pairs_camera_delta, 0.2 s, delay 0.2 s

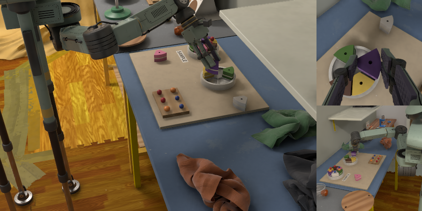R 201 -168 1564, 54 83 11, -61 48 -63, 41. Base. Camera 911, -3 -81 -59

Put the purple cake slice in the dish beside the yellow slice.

position x=+0 y=+10 z=+8 rotation rx=-0.5 ry=-0.5 rz=-0.1 grip=-8 | base forward=+0 left=+0 turn_left=+0.0
